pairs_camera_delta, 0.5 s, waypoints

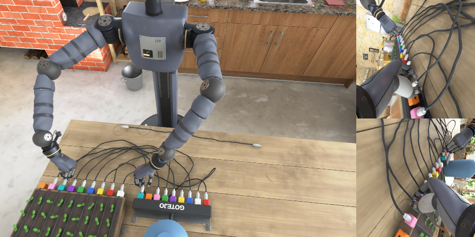R -519 276 976, -27 90 35, 96 23 15, 0, tips 17 38 125, 17 54 126, 6 45 63, -10 43 56, -22 42 51. L -157 303 961, -4 91 41, 100 6 -4, 11, tips 15 -29 124, 15 -66 125, 6 -43 74, -10 -41 64, -21 -39 59. Base. Camera 990, 1 -61 -79

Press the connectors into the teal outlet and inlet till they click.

R: position x=+0 y=+0 z=+0 grip=+1 thumb thumb_x=+0 thumb_y=+14 thumb_z=-5 index index_x=+2 index_y=-16 index_z=-6 middle middle_x=+0 middle_y=-1 middle_z=+1 ring ring_x=+0 ring_y=+0 ring_z=+0 little little_x=+1 little_y=+0 little_z=+0 | L: position x=-1 y=-1 z=+1 rotation rx=+0.1 ry=+0.0 rz=+0.0 grip=-8 thumb thumb_x=+0 thumb_y=-4 thumb_z=+0 index index_x=+1 index_y=+8 index_z=+1 middle middle_x=+0 middle_y=+0 middle_z=+0 ring ring_x=+0 ring_y=+1 ring_z=+2 little little_x=+0 little_y=+0 little_z=+1 | base forward=+0 left=+0 turn_left=+0.0
